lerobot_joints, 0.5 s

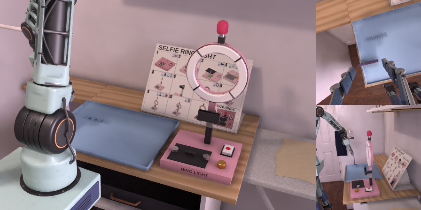R joints -1 15 46 122 -40 39 71, 409 261 169, 34 2 -94, 6 -100 0, 81. Torso joints 438. Base. Camera -559 -526 754, 82 34 -45, 41 -91 5
{"j1.pos": -0.5, "j2.pos": 15.3, "j3.pos": 46.3, "j4.pos": 121.8, "j5.pos": -39.9, "j6.pos": 38.9, "j7.pos": 70.7, "grip.pos": 59, "t1.pos": 437.9, "forward.pos": 0.0, "left.pos": 0.0, "turn_left.pos": 0.0}

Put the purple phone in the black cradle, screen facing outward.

{"j1.pos": -3.0, "j2.pos": 20.7, "j3.pos": 43.3, "j4.pos": 121.8, "j5.pos": -48.3, "j6.pos": 36.5, "j7.pos": 77.3, "grip.pos": 59, "t1.pos": 437.7, "forward.pos": 0.1, "left.pos": 0.0, "turn_left.pos": 0.0}
